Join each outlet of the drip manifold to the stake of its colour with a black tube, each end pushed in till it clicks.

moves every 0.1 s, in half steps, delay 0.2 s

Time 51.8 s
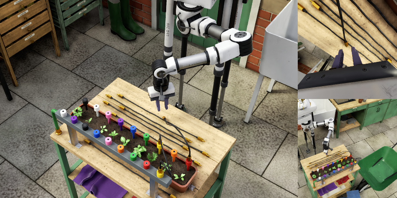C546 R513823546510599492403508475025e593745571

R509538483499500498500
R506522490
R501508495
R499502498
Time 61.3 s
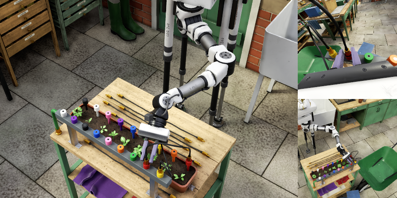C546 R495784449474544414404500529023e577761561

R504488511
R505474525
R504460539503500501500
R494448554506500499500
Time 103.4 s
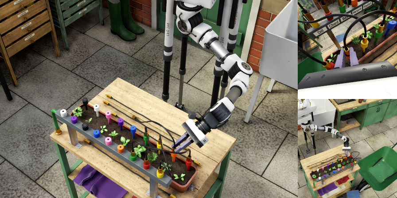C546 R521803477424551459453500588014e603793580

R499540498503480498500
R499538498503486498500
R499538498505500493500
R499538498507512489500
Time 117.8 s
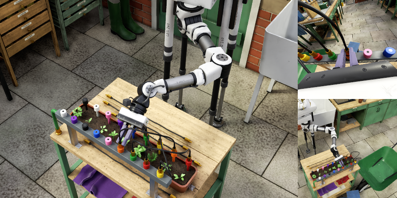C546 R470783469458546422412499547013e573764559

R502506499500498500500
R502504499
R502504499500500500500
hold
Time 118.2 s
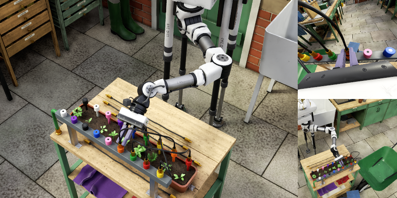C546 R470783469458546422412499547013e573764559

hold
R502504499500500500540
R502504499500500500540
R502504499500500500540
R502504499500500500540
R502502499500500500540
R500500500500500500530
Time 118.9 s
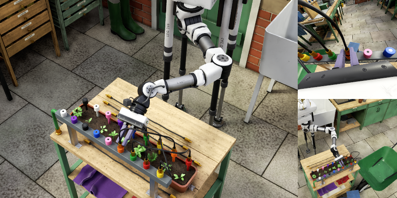C546 R470784468458545422412499547030e574765559

hold
hold
hold
hold
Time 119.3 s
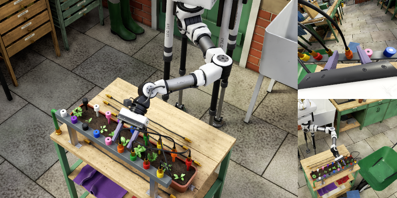C546 R470784468458545422412499547060e574765559

R501498502
R505490509
R508480518
R515468530502502496500
R517464541508508493500
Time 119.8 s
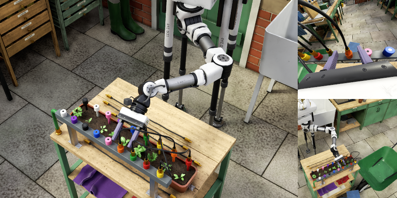C546 R471782470458545422412499547060e575764560

R519464549515518487500
R519470556524528482500
R519472561528536477500
R514476561532540475500
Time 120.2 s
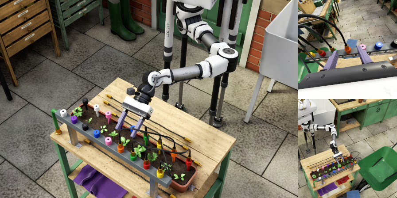C546 R475775480454556432417501556060e581755563

R504480555530542471500
R492486551527544471500
R478494542523546468500
R467500535521548467500
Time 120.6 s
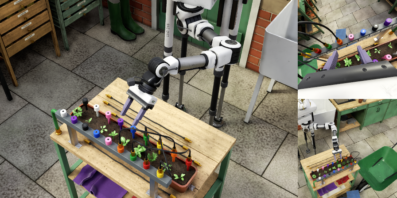C546 R476771491451577459437501578060e579747563

R461500532517550465500
R462502531516552463500
R463502533510554462500
R462502534506554462500
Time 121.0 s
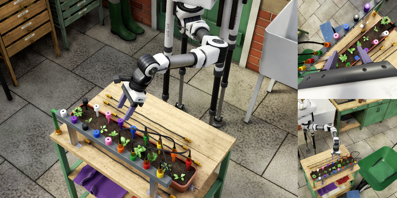C546 R469770498461591486468501595060e561743560

R462502534500556461500
R461500532499558462500
R461500532498562464500
R460500535496564470500
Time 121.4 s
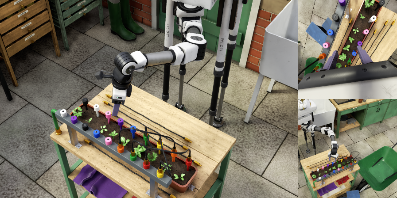C546 R462770505484599499507502600060e538739560

R456502537495570480500
R453500539497576490500
R451502535498578497500
R449502532497578499500
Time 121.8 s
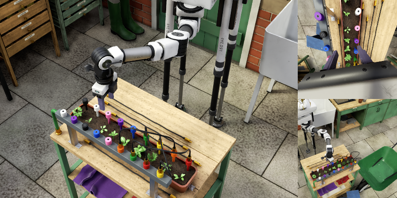C546 R453770512500600501554499584060e523737564

R448504530498578501500
R447504528500580500500
R446506526500580500500
R446506526500580500500
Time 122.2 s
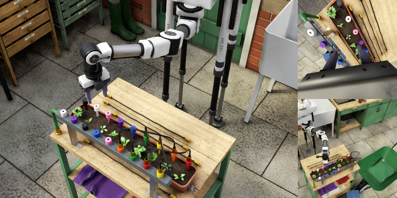C546 R442771519500600500590500544060e515738566

R446506526498580501500
R448504525498582501500
R448504525498584501500
R448504525500582500500
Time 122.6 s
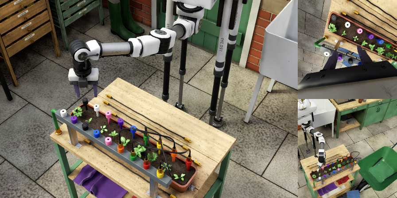C546 R432772524500600500599500489060e505739570

R457504522500568500500
R468504516500550500500
R483502507498526501500
R492500502500510500500
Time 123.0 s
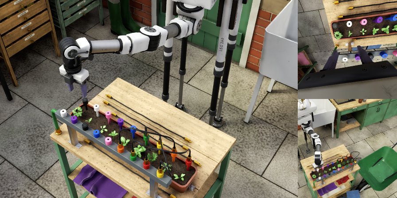C546 R423773528500600501583500444060e495740577

hold
R500500500500500500500
hold
hold
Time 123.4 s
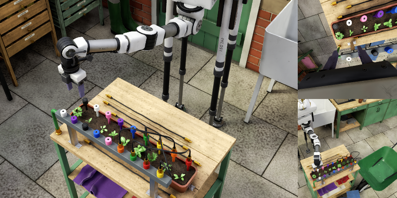C546 R422773529500600500580500440060e493740578

hold
hold
R508520493497500502488
R514542485492500507500
R527574471485500511500
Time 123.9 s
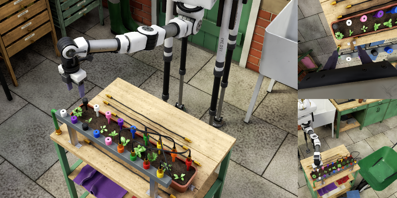C546 R422773529500600500580500440060e495740576

R531592466483500514500
R531604466483500514500
R525602467486500512500
R512598472491500508500
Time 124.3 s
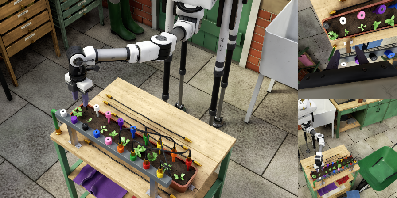C546 R427788523493599490580500440048e516748563

R501594478496500505500
R493590483
R491588484498500501500
R488584486
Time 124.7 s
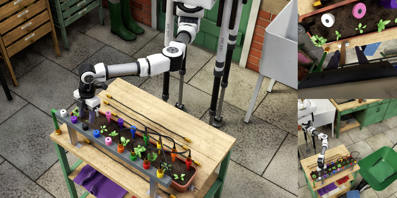C546 R429808518488598484580500440048e521758560

R488580486
R491566489
R494552490
R495540491
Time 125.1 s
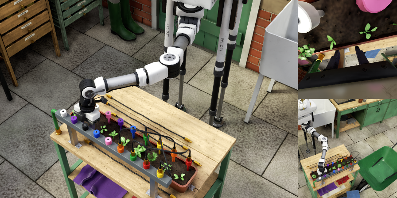C546 R427825515488598483580500440048e517766560

R494534494
R496528498
R498520497
R499512498
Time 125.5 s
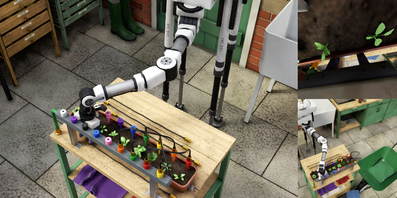C546 R426833513487598483580500440048e515769561

hold
hold
hold
hold
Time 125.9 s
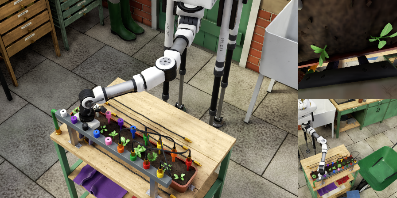C546 R426834513488598483580499440048e515770561

hold
R497510499503500501460
R497510499503500501460
R498510501501500502460
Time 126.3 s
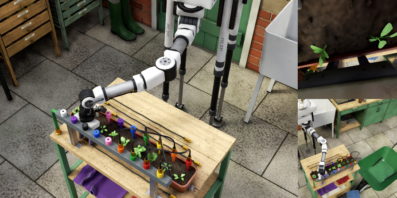C546 R426834513488598483580499440048e515770561

hold
R498510501501502502460
R495512503504502502470
hold
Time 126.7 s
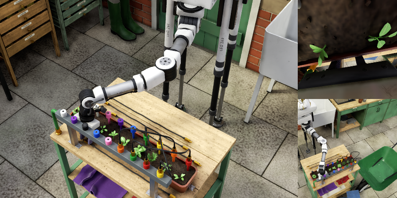C546 R426834512488598482581499441024e515769561

hold
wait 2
R499500505
R500486507
R503464510
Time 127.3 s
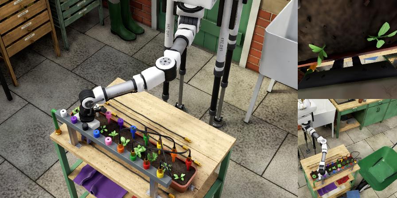C546 R426834513488598483580500441023e515769561

R508442509
R510422513
R512412514
R514400517
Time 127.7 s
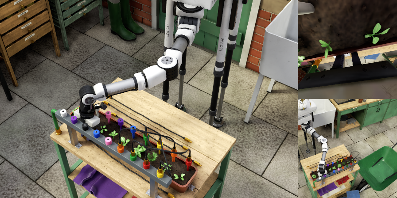C546 R427826515487598484580501440023e518764560

R514396520
R513394518499500498500
R513394518
R512390514495500503500
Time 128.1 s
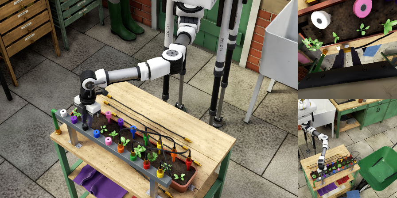C546 R430806518487598484580501440023e522753560

R509384508491500508500
R505376501484500512500
R502370499480500514500
R501366495478500517500
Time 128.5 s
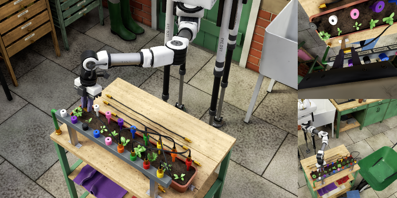C546 R432783520484596479580500440023e526741561

R503366494476500518500e527452510
R510366490476500518500e526470506
R521370484475500517500e528476505
R534374478477500516500e530484504
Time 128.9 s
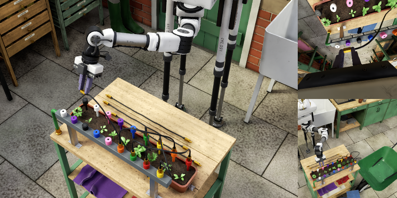C546 R432755519473589464580500440023e531731563

R543374475477500516500e534484503
R548374475478500517500e531488501
R550376474478500517500e531478505
R555382482480500514500e536474511
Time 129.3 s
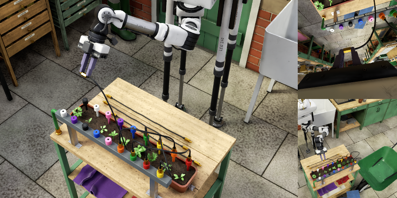C546 R439730515463579451580500440023e538728564

R561388497482498513500e535482508
R570396517484498512500e542488506
R578410531487500510500
R585432543490500506500
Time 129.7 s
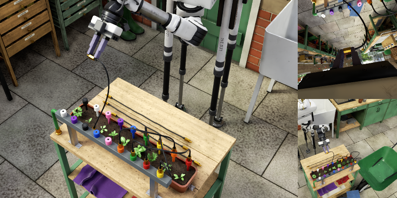C546 R451706513456568441580501440023e545724566

R588458553495500503500
R588484558
R590502561500500500500e578520504
R591514563e584520509
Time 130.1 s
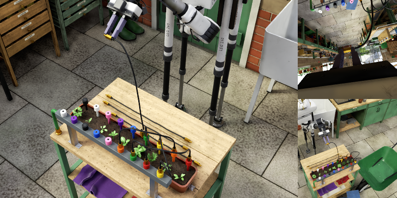C546 R468693522453562437580500440023e560722568

R589522562503500498500e582518515
R581540560508500493500
R573560555513500490500
R566580550517500486500e570524522
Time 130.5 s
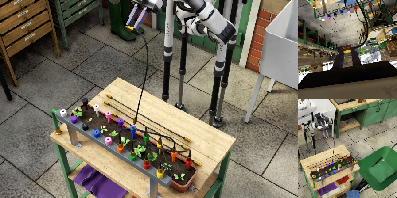C546 R486696535453562437580500440023e577727570

R564590546521500484500e574520529
R562594547522500483500e578512540
R558594549523500484500e577510546
R541596551523500484500e565504545
